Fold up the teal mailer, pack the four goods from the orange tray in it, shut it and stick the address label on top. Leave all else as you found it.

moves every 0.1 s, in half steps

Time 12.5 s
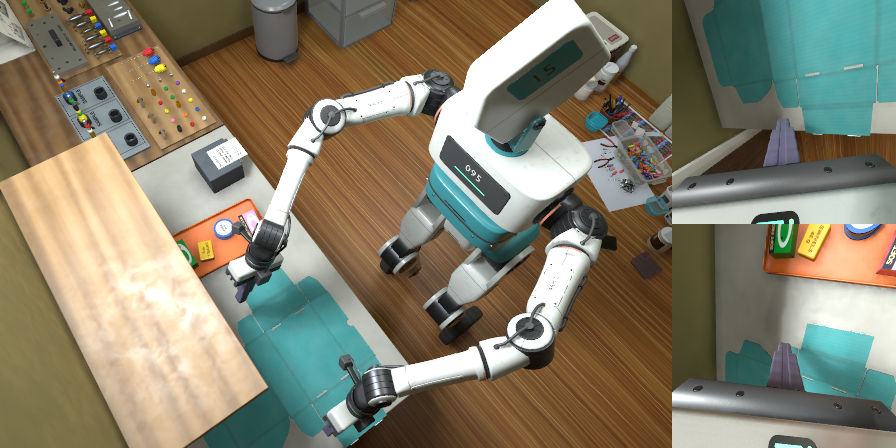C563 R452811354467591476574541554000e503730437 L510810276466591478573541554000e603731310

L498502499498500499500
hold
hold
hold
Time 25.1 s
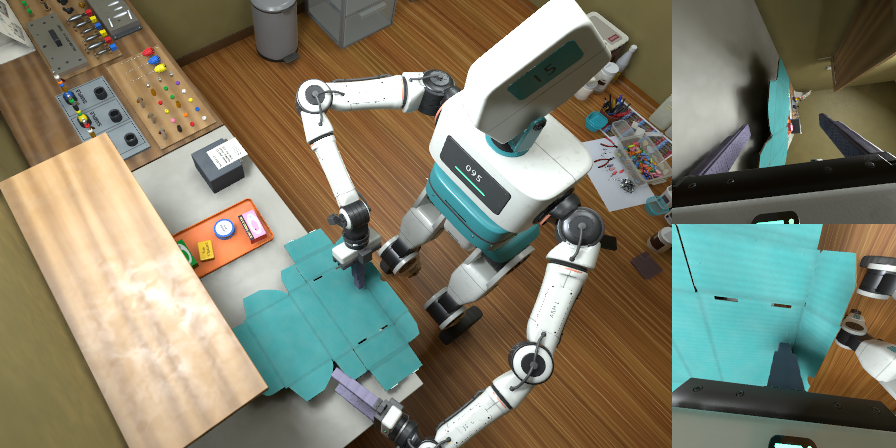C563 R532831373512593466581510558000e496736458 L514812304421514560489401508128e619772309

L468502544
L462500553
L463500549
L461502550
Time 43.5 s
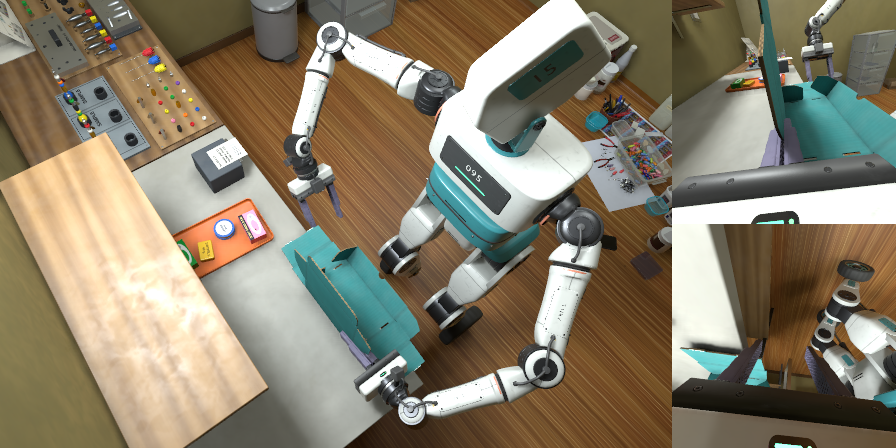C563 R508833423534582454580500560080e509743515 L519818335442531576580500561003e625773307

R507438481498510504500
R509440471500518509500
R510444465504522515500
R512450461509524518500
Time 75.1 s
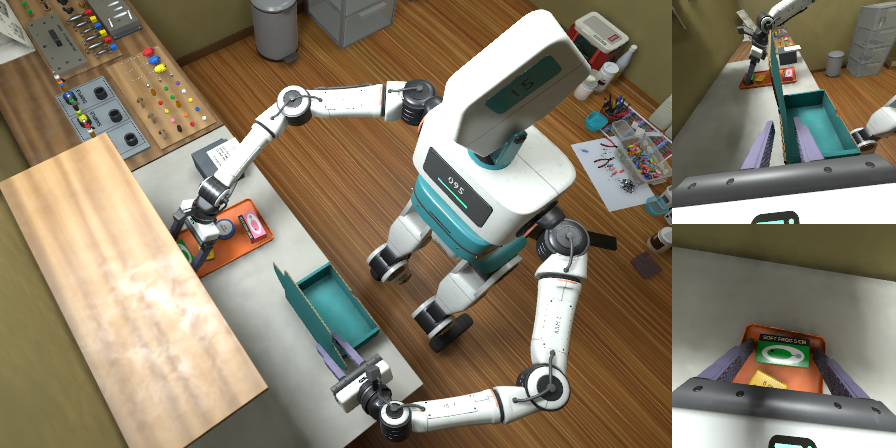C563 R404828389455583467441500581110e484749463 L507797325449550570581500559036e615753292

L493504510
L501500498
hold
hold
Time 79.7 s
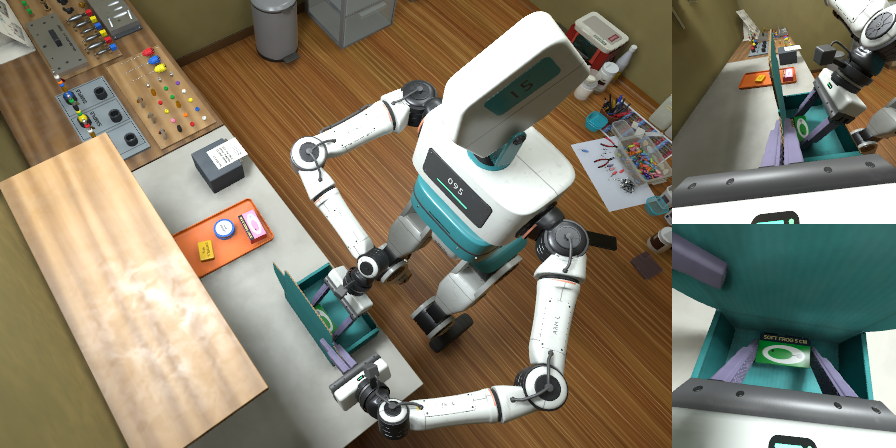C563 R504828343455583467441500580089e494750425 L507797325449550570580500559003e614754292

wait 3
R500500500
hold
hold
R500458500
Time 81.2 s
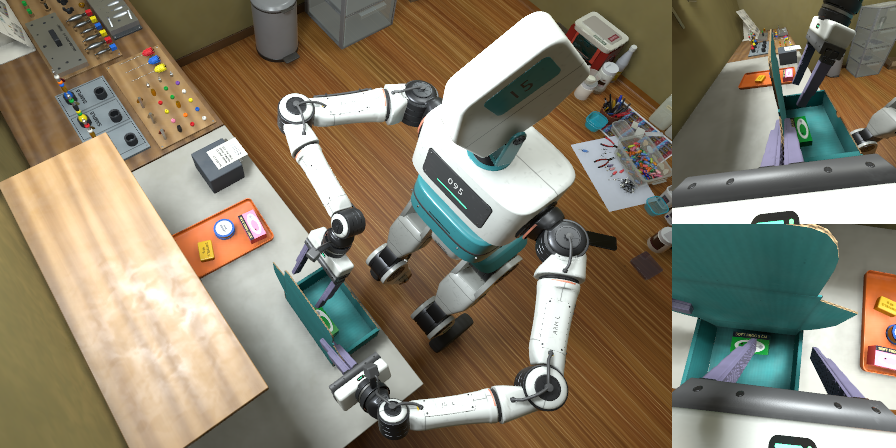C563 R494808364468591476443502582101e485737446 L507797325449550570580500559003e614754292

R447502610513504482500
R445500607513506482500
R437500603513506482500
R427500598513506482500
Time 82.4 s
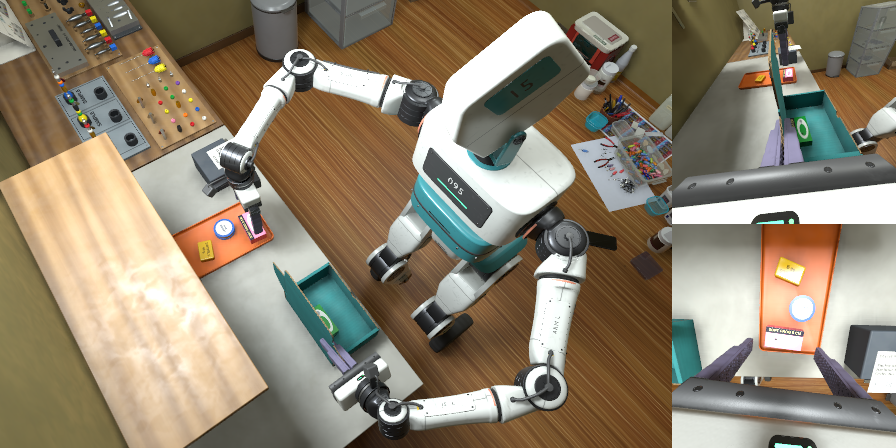C563 R452808415500600499451501587114e486738483 L507797325449550570580500559003e614754292

R495500502502500501500
hold
hold
hold
hold
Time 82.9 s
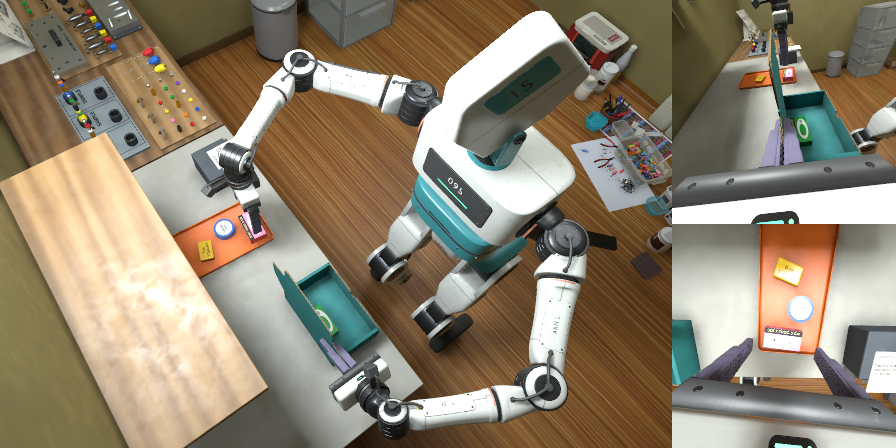C563 R452808415500600500451500587114e486738482 L507797325449550570580500559003e614754292

R503530499
R504560497500498500500
R504572497
R501566498
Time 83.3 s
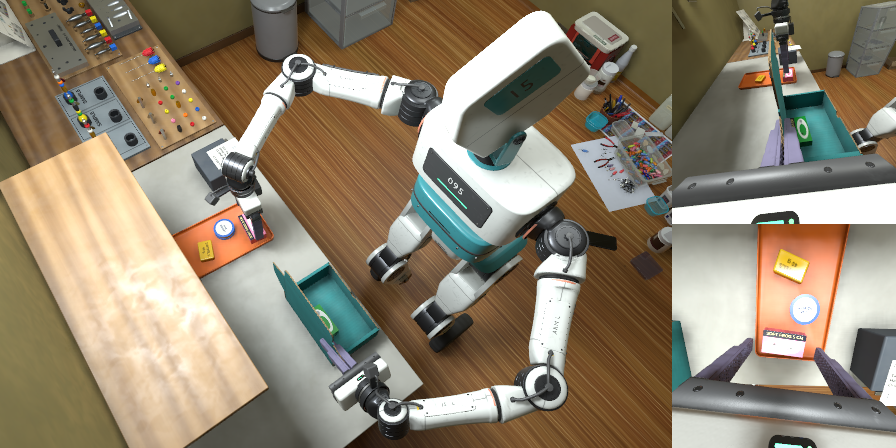C563 R452819415500600500450500587114e486742481 L507797325449550570580500559003e614754292

R500552500
R500534500
R500516500
hold
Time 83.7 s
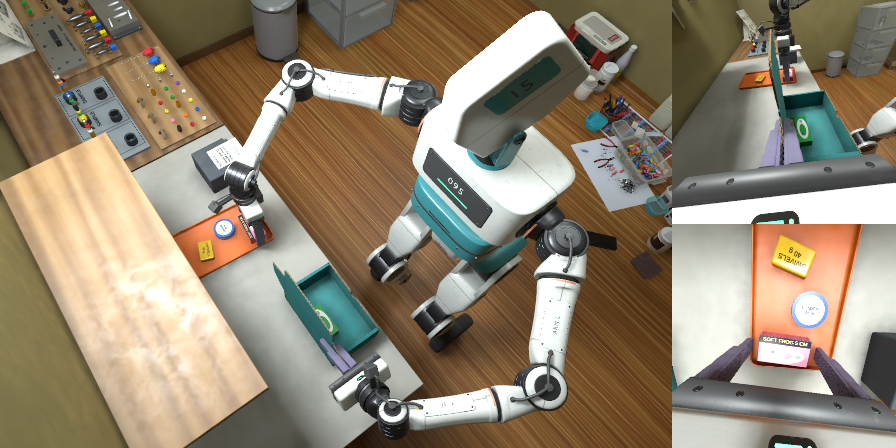C563 R452827415500600500450500587114e486745480 L507797325449550570580500559003e614754292

hold
R500500500500498500472
hold
R500500500500500500500
hold
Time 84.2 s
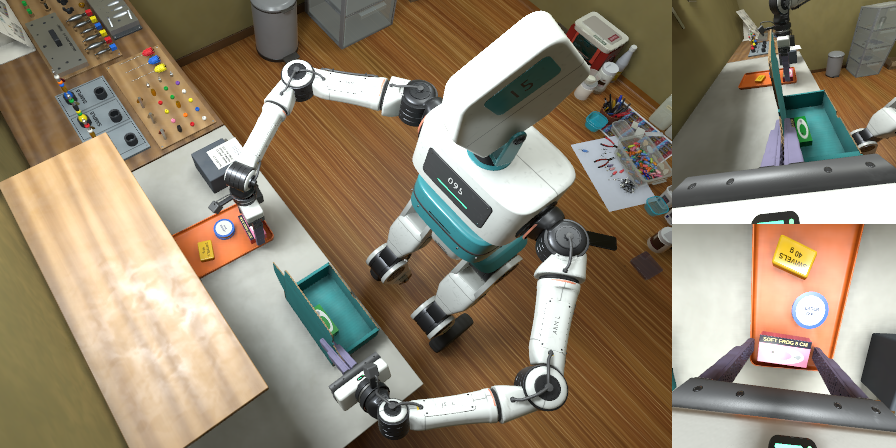C563 R452827415500600500450500587097e486745480 L507797325449550570580500559003e614754292

hold
hold
R500496500
R500482500500500500497
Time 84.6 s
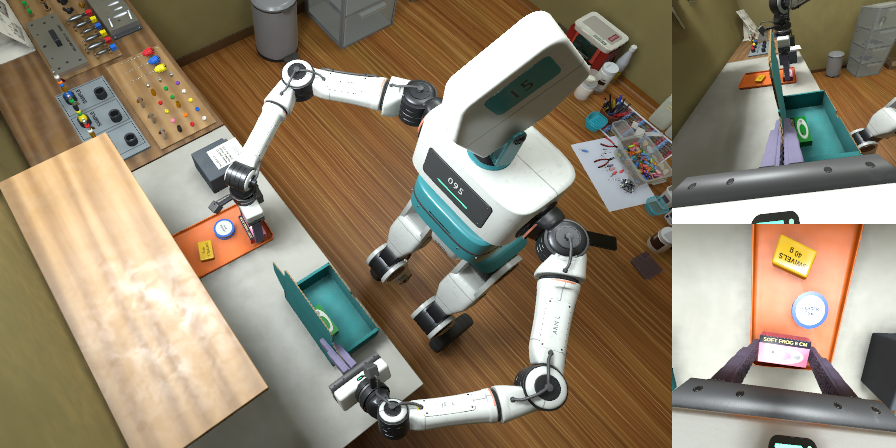C563 R452827415500600500450500587088e486745481 L507797325449550570580500559003e614754292

R500468500
R500462500
R500462500e500478504
R500478500
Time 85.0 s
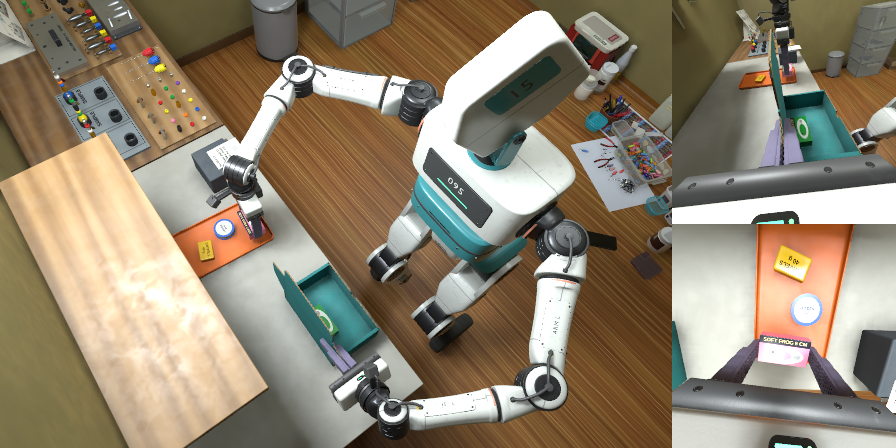C563 R452819415500600500450500587088e486741481 L507797325449550570580500559003e614753292

R500492500
hold
hold
hold
R503472499500498500500
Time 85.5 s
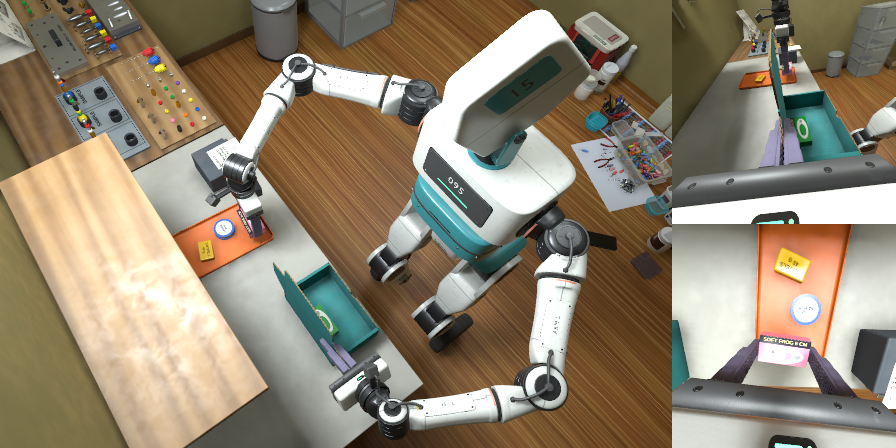C563 R452818415500600500450500587088e486741481 L507797325449550570580500559003e614753293

R509448495500496500500
R528452482500496500500
R550470469500496500500
R576484452500494500500
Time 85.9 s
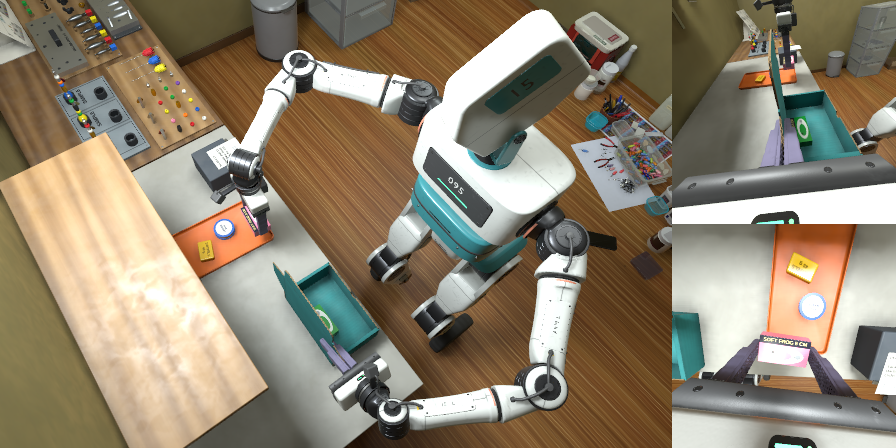C563 R459809411500600500447500585088e486737481 L507797325449550570580500559003e614753293

R596494439
R602498431501496498500
R600500426501494498500e491492440
R593502420
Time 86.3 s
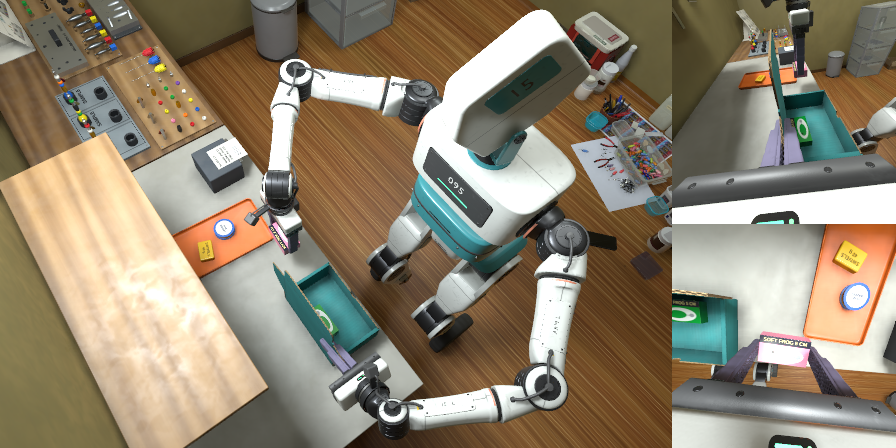C563 R480808396500600500444500583088e484736471 L507797325449550570580500559003e614753293

R586500413498496499500
R581500405498494499500
R575500403
R573500402500496500500
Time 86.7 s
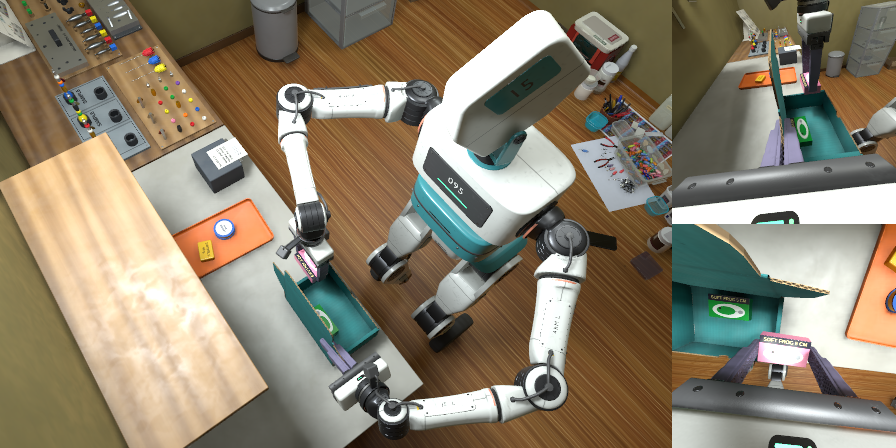C563 R499808376500600500442499581088e485736449 L507797325449550570580500559003e614753293

R573500402e527498398
R568500408e533496407
R558502419498500499500e534500419 Le498496499
R539510446e525506448
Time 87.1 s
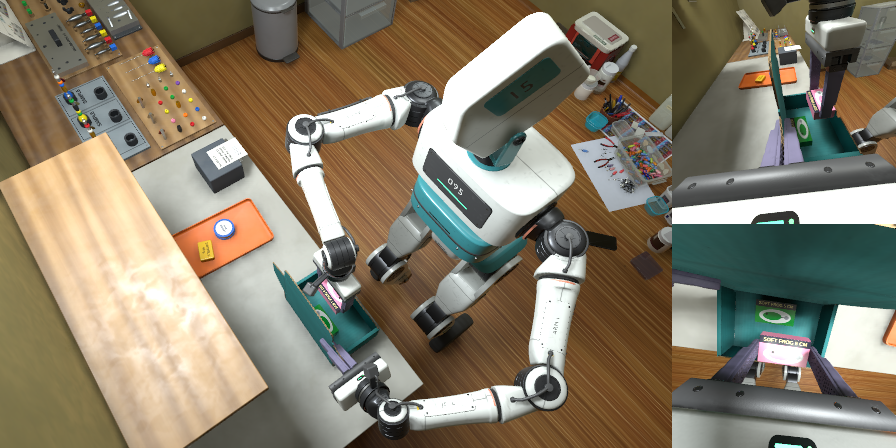C563 R514808356500600501441499580088e492736427 L507797325449550570580500559003e614753292

R519522474
R506542492
R499554497
R500562500
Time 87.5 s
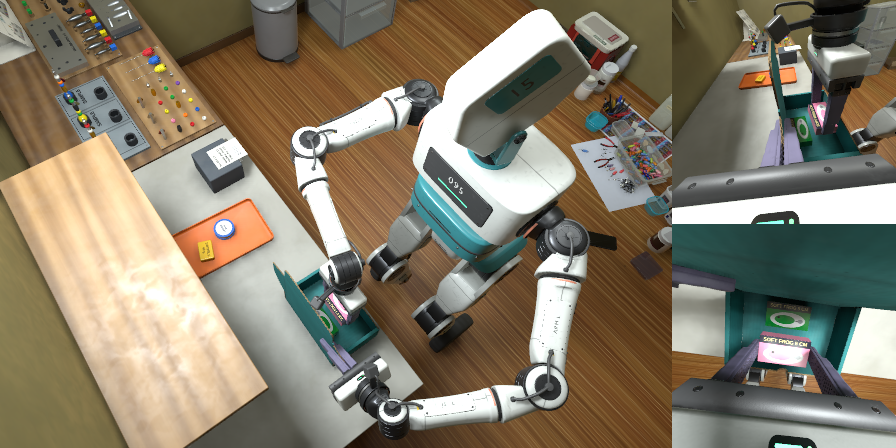C563 R516815352500600500441500580088e494740423 L507797325449550570580500559003e614753292

R499558502
R499544502
R500528500498500499512
R500512500
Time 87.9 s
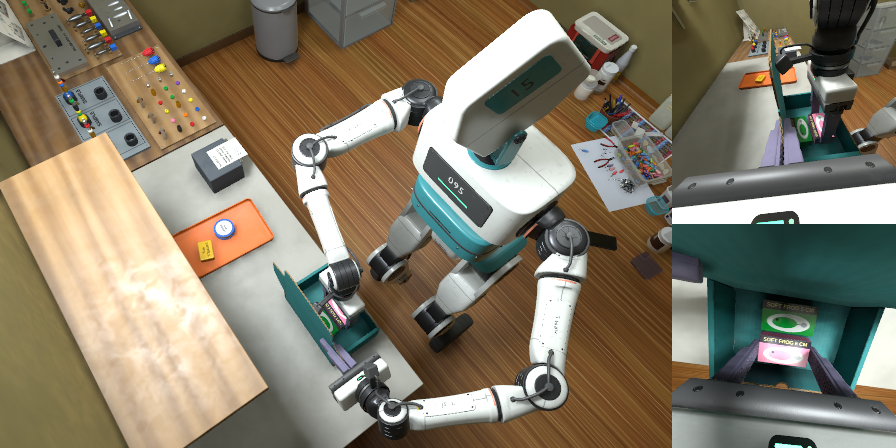C563 R516826352500600500440500580088e494746423 L507797325449550570580500559003e614753292

R500504500500500500500
R500500500
hold
hold
hold
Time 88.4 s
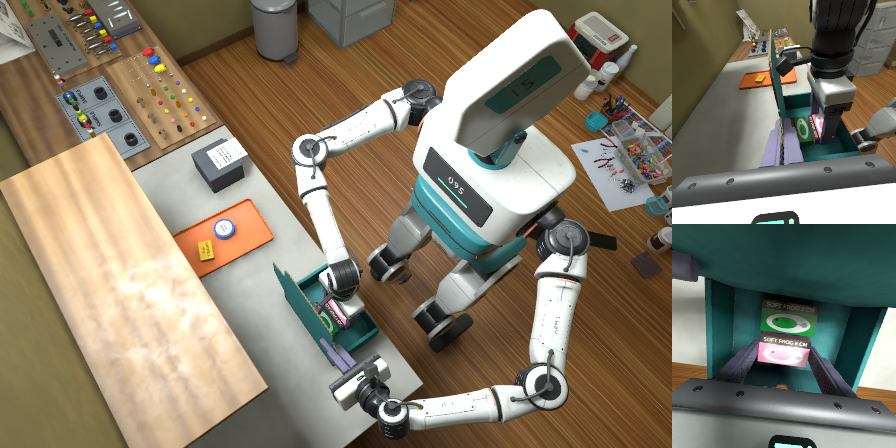C563 R516827352500600500440500580088e494746423 L507797325449550570580500559003e614753292

hold
hold
hold
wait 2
R500456500
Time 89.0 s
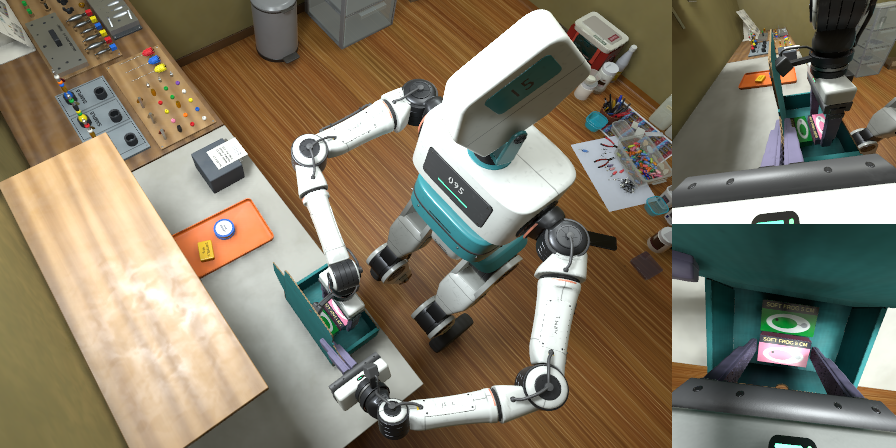C563 R516827352500600500440500580100e494746423 L507797325449550570580500559003e614753292

R500416500
R496418503
R492442512
R475464534500510500500
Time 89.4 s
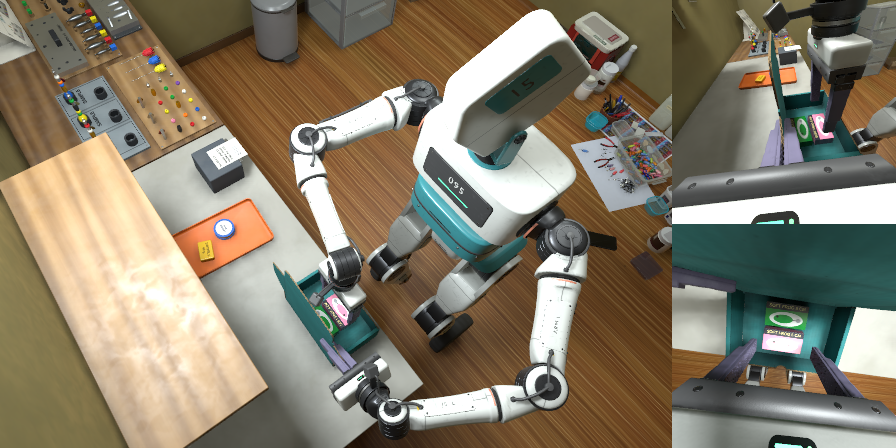C563 R516812353500600500440500580100e493738425 L507797325449550570580500559003e614753292

R456480559500520500500
R440490580500524500500
R431498593503524499482
R426500600503524499500
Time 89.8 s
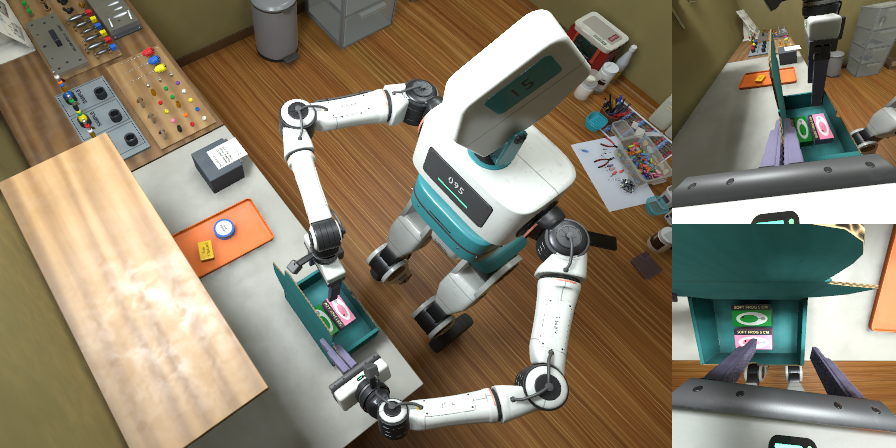C563 R505808367500600499453501588100e486736443 L507797325449550570581500559003e614753292

R424502599500524500500
R418502592500524500500e492496600
R414502583503524499500
R404504567503524499500
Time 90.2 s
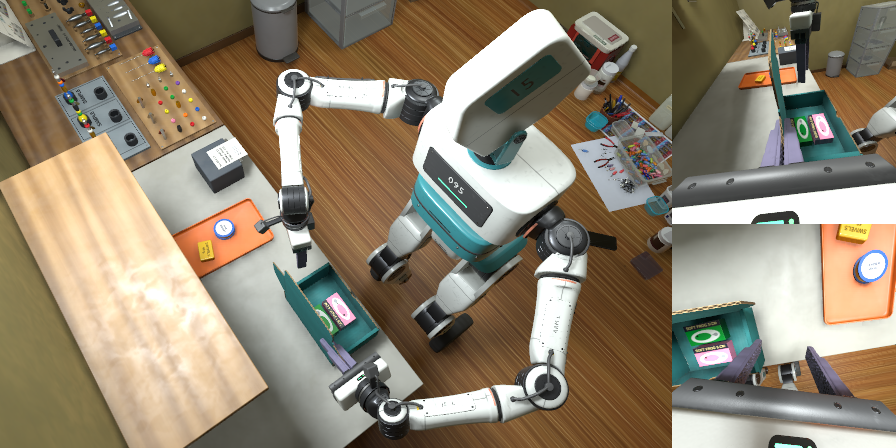C563 R485808390501600499472501596082e484736466 L507797325449550570580500559003e614753292

R394506556502524501500
R386506548502526501500
R385508545502526501500
R384508544501524503500
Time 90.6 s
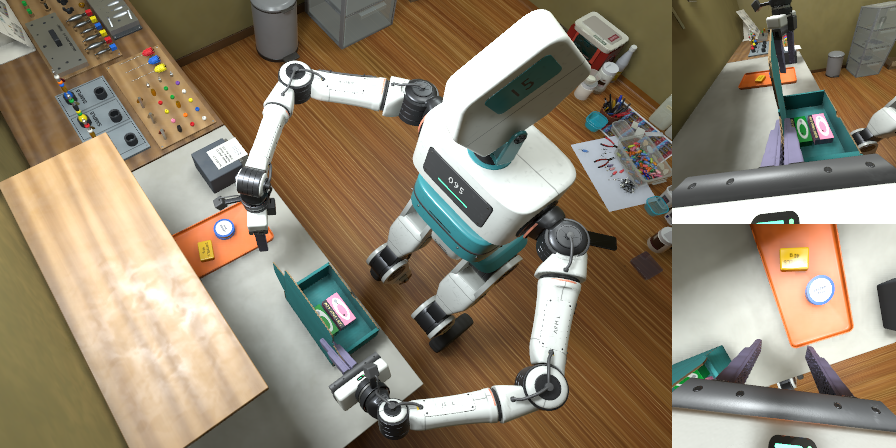C563 R460810402501600500492500600082e484738473 L507797325449550570580500559003e614753292

R384506542501524503500
R392506540499522502500
R407506533499518502500
R437504521501512503500
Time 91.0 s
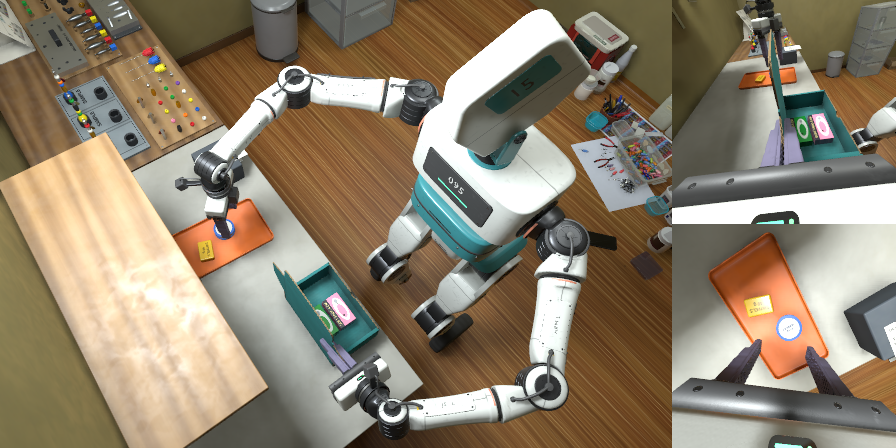C563 R437811411501600500509500600082e484740469 L507797325449550570580500559003e614753292

R468500507501506503500
R487500500
hold
R498500499
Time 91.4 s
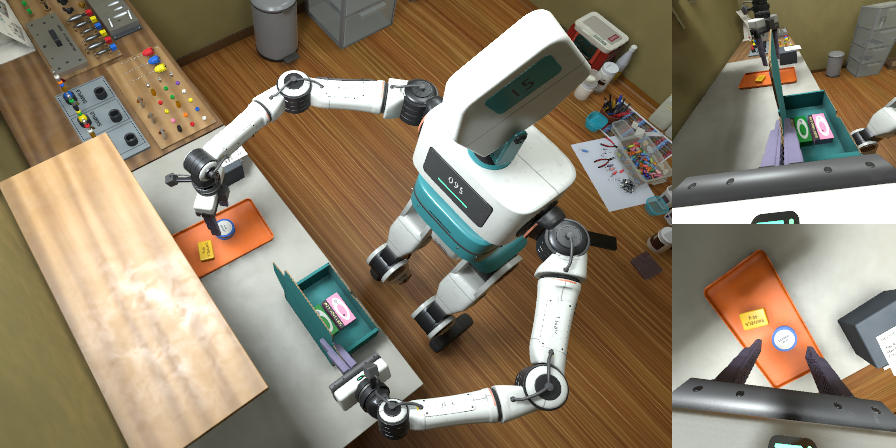C563 R432811412501600500511500599082e484740467 L507797325449550570580500559003e614753292

hold
hold
hold
R500530500500502500500
R499560502
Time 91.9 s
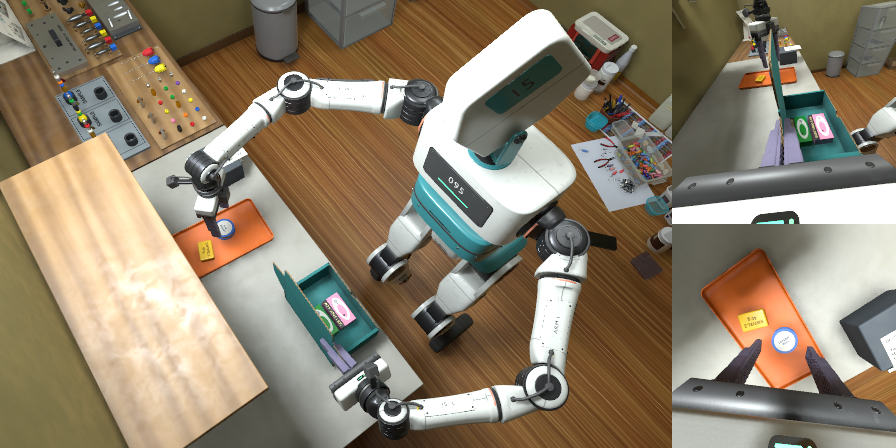C563 R432816412500600500512500599082e484741466 L507797325449550570580500559003e614753292

R499572502500500500500
R500566500e501520494
R501552498
R498532499
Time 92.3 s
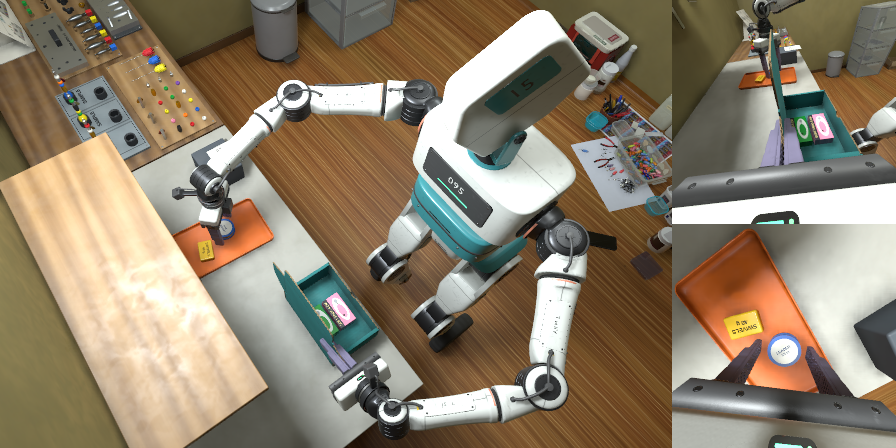C563 R432829412500600500512500599082e484746465 L507797325449550570580500559003e614753292

R500516500
hold
hold
R500500500500500500474
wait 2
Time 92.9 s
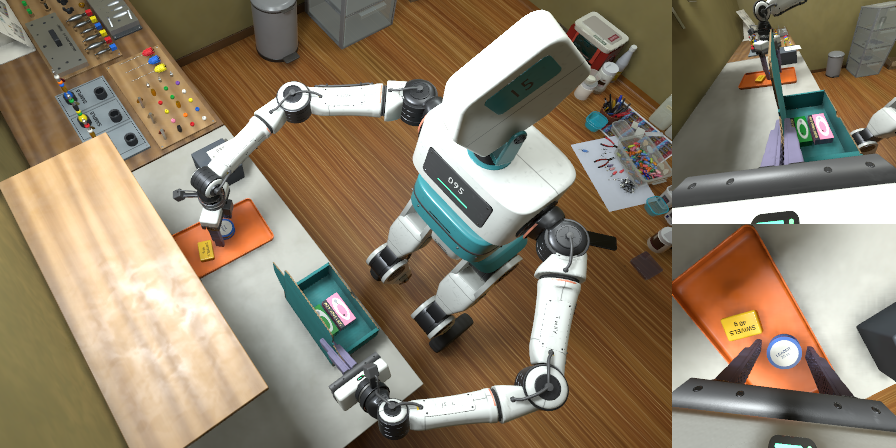C563 R432830413500600500512500599082e484747464 L507797325449550570580500559003e614753292

hold
hold
hold
R500496500
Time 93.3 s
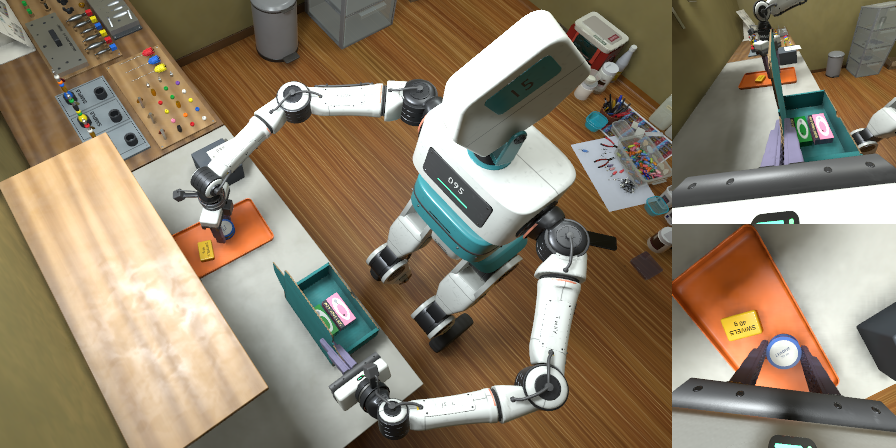C563 R432830413500600500512500599059e484747464 L507797325449550570580500559003e614753292

R500482500500500500496
R500468500
R501460503
R499462502
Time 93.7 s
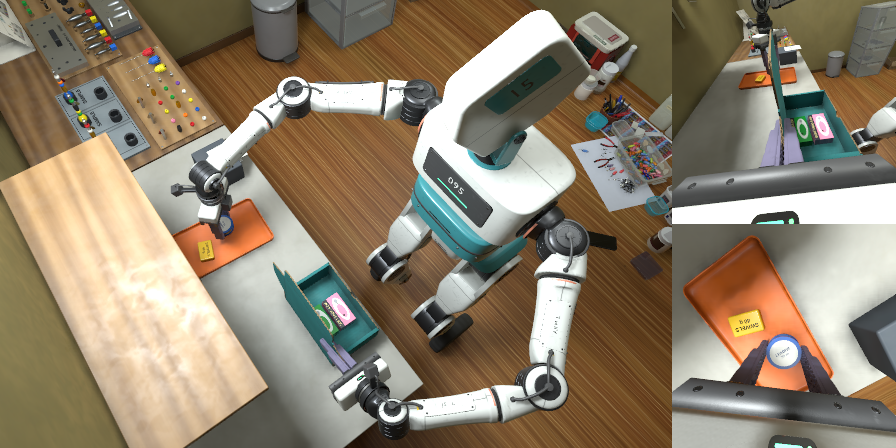C563 R432823413500600500512500599059e484744466 L507797325449550570580500559003e614753292

R500478500
hold
hold
hold
R503472499500488500500
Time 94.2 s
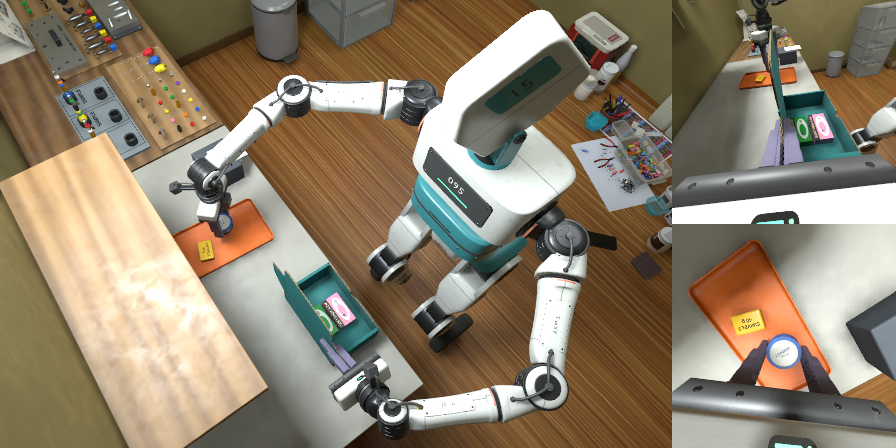C563 R432821413500600500512500599059e484743466 L507797325449550570580500559003e614753292

R511446496500476500500
R536450490500472500500
R562470481500472500500
R590484470500472500500
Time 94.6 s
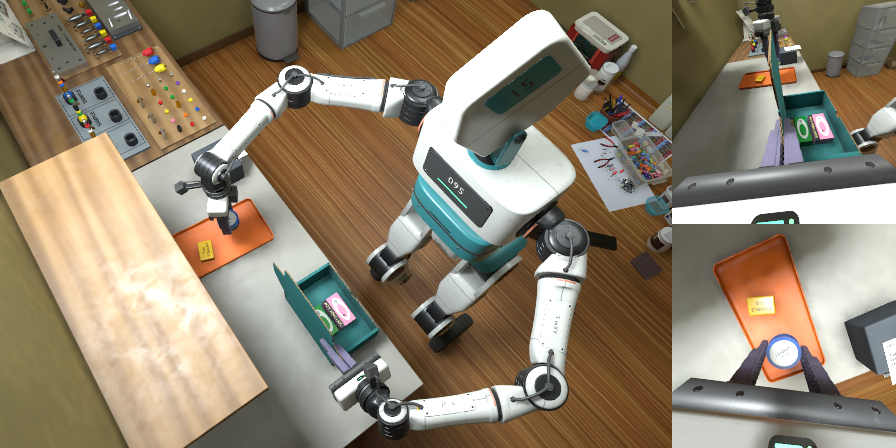C563 R440812410499600500492500600059e484739471 L507797325449550570580500559003e614753292

R611494462501472498500
R619498459501472498500
R619500459499474497500
R619500455499474497500e498496486
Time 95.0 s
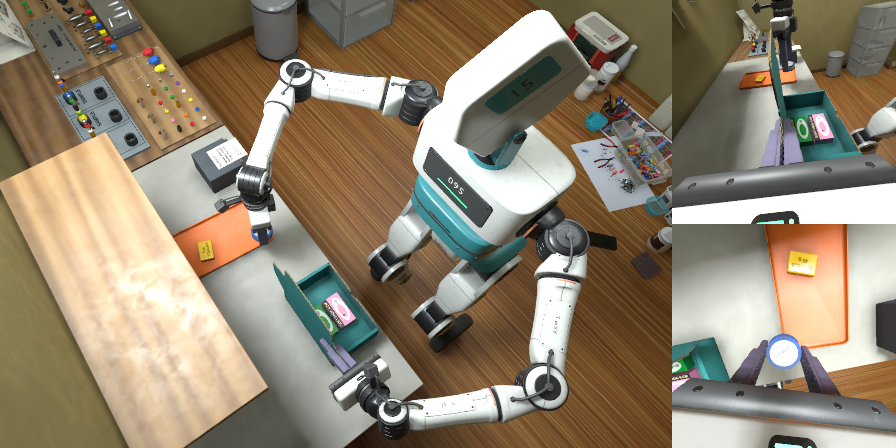C563 R465811402499600500471500596059e484738474 L507797325449550570580500559003e614753292

R615500449499472497500e496492463
R606500435501472498500
R597502422501472498500
R590502410499472497500
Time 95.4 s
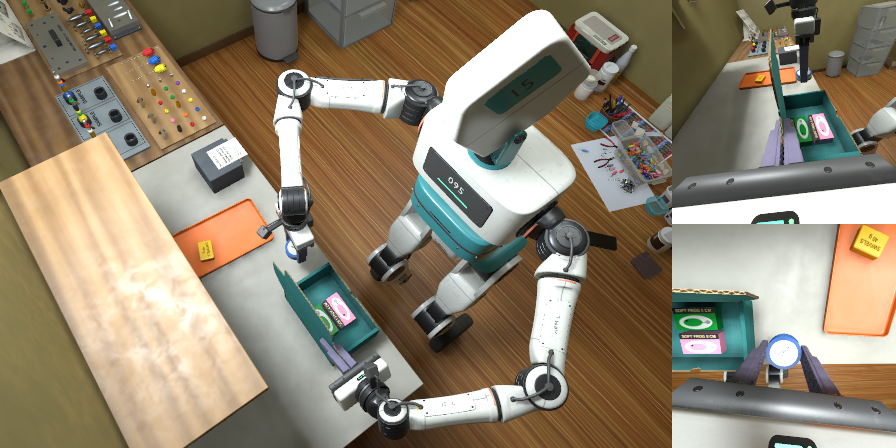C563 R489811388499600501451499587059e484737462 L507797325449550570580500559003e614753292

R580500403499474497500
R575498398498484499500
R575500398
R572500406e534494401
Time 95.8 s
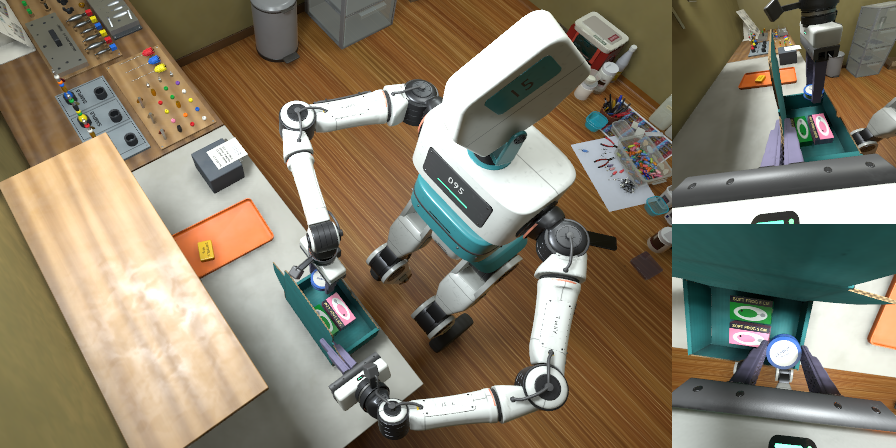C563 R506811365500600501440500580059e487738438 L507797325449550570580500559003e614753292

R562502417
R540510444
R520524472
R505542489
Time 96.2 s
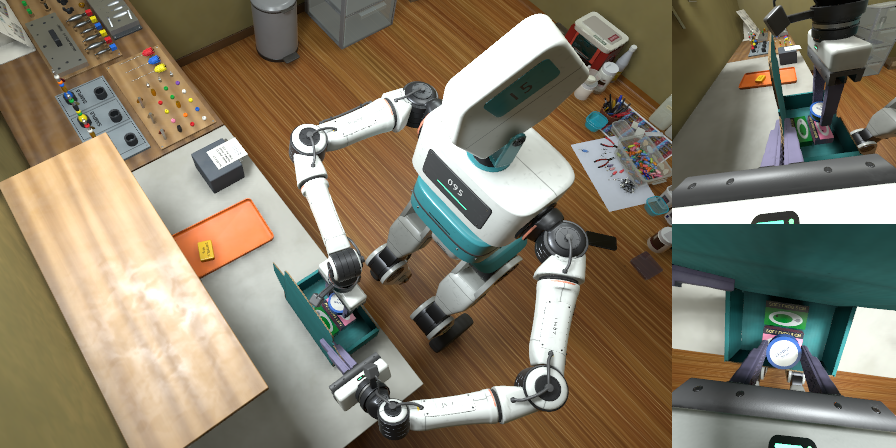C563 R516814352500600500440500580059e494739424 L507797325449550570580500559003e614754292

R499550497
R500544500500500500500
R500530500500500500512
R500514500
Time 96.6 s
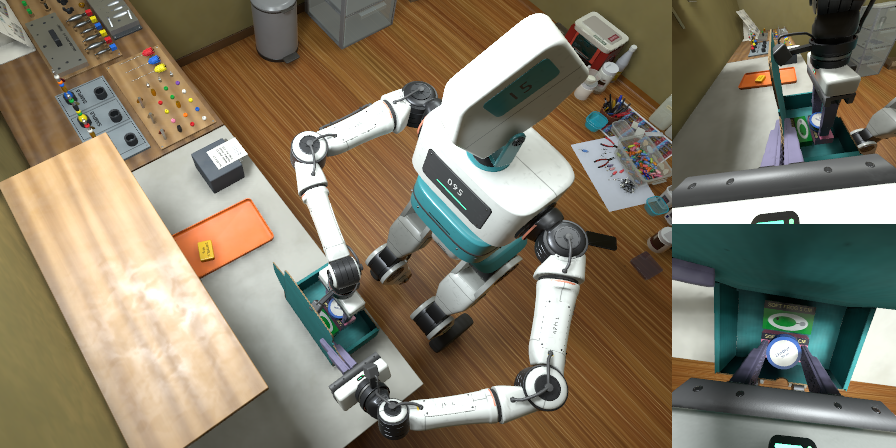C563 R516823352501600500440500580059e494744423 L507797325449550570580500559003e614754292

hold
hold
hold
hold
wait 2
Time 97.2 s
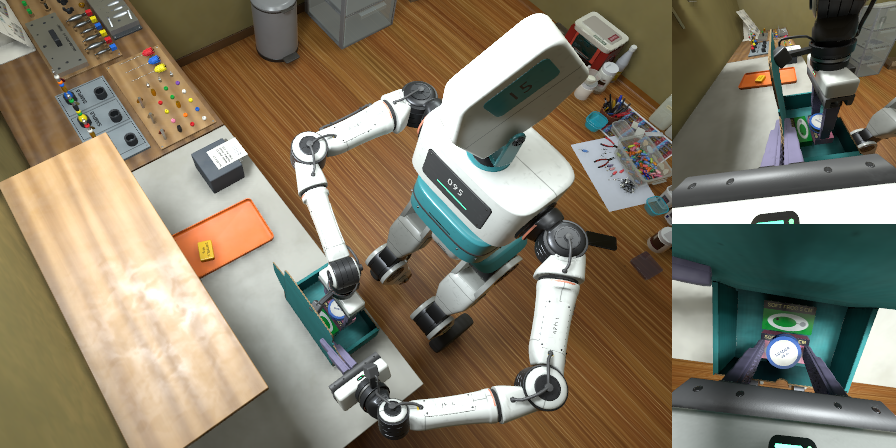C563 R516823352500600500440500580071e494744423 L507797325449550570580500559003e614754292

R500460500
R499424502
R496430505
R488456516
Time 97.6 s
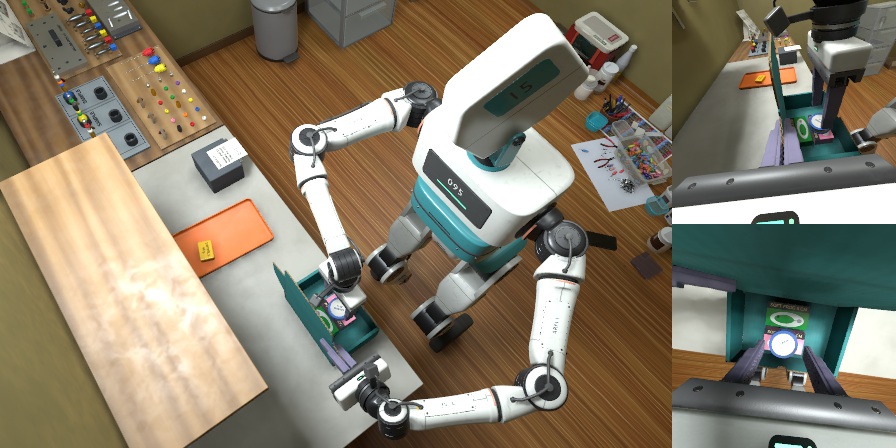C563 R516812353500600500440501580071e493738424 L507797325449550570580500559003e614754292

R464476547501504503500
R442488579499508506500
R428494599497510505500
R423498605497510505513
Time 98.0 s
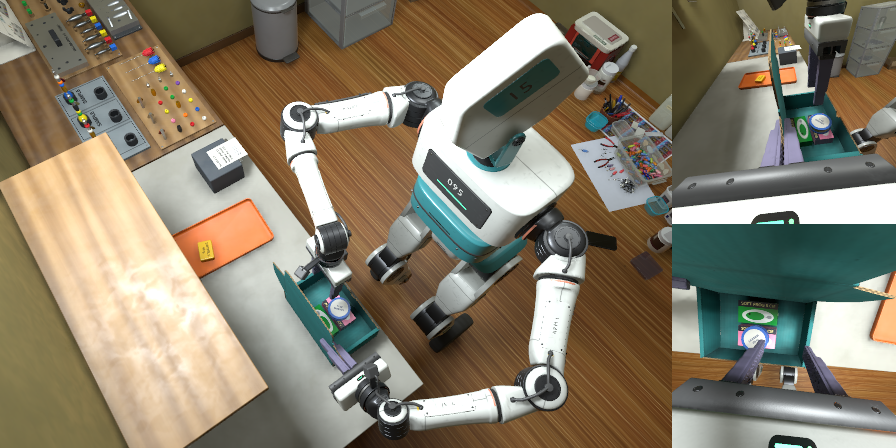C563 R507808365497600499444500583071e487736441 L507797325449550570581500559003e614754292

R420502602499510506500
R420502593499510506500
R412502573499510506500e498498583
R404504552499512506500e502496561
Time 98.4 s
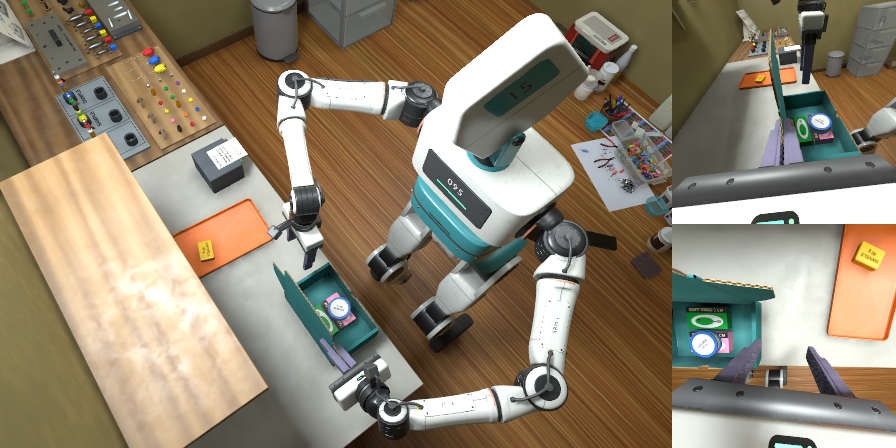C563 R489808387493600497450499587084e484736465 L507797325449550570581500559003e614754292

R388504531499512506500
R375504516499510506500
R370506509497510507500
R368506508497510507500
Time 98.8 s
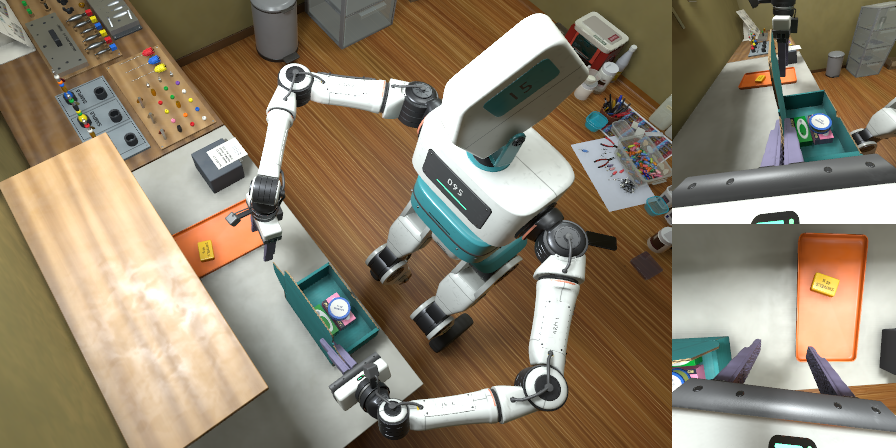C563 R459809393488599496459499591084e484737469 L507797325449550570580500559003e614754292

R368504508497510507500
R369504504496510509500
R376504505496510509500
R392506504497508507500
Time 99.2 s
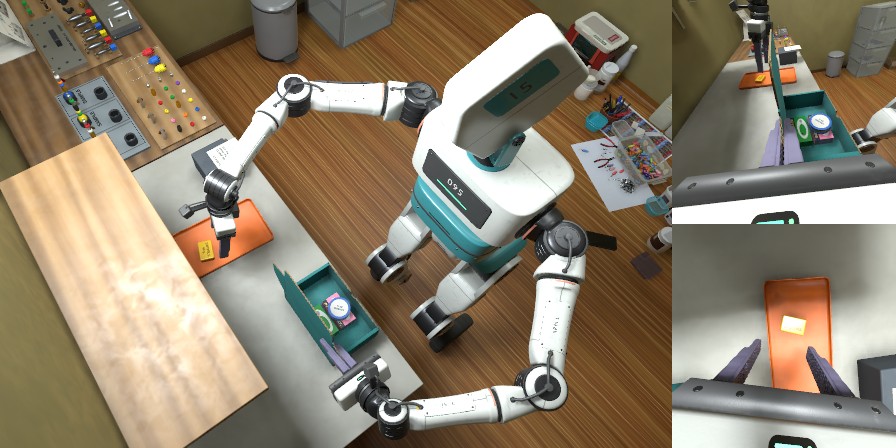C563 R430810395483598494466500594084e484740462 L507797325449550570580500559003e614754292

R428504501497506505500
R466500497
R487500496
R495500497
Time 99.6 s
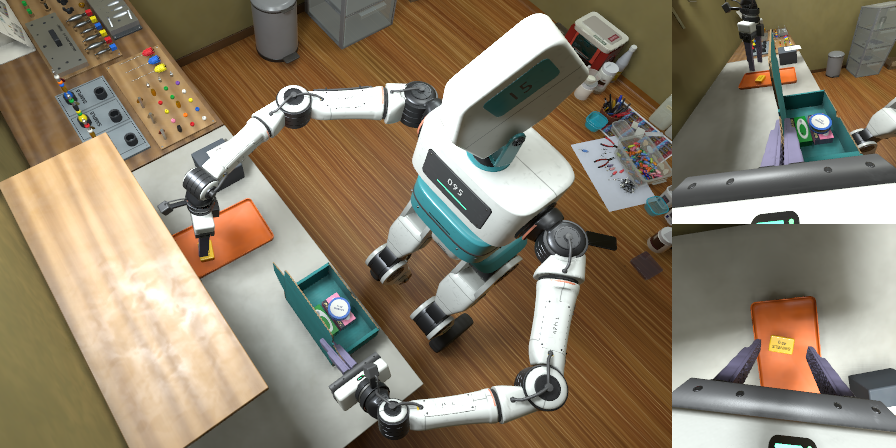C563 R420811396481598494469500595084e484741455 L507797325449550570580500559003e614754292

hold
hold
hold
hold
R503530499500504500497
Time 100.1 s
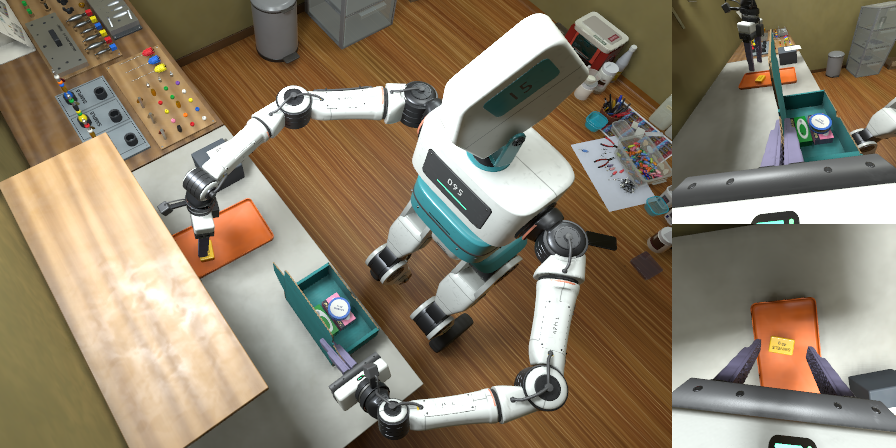C563 R420811395480598493469500595084e484741455 L507797325449550570580500559003e614754292

R504560497500506500497
R504572497500506500500
R503566499499506502500
R502552501
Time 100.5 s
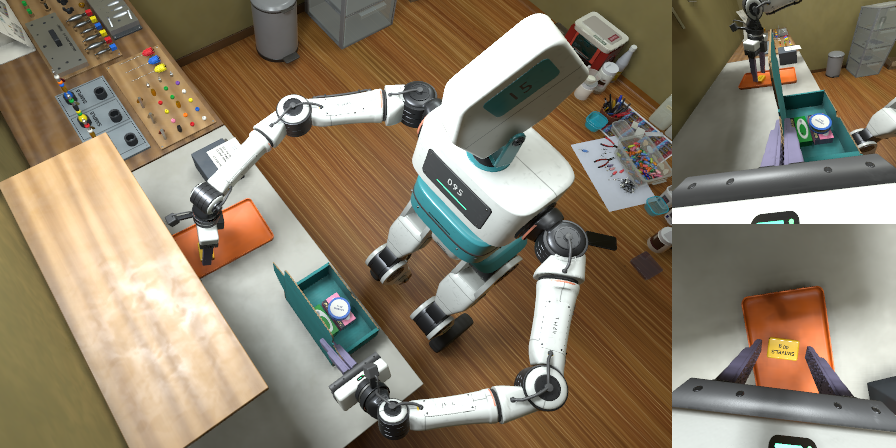C563 R421827395480598495473500596081e484747454 L507797325449550570580500559003e614754292

R500534500500502500500
R498516499
hold
hold
R500500500500500500475
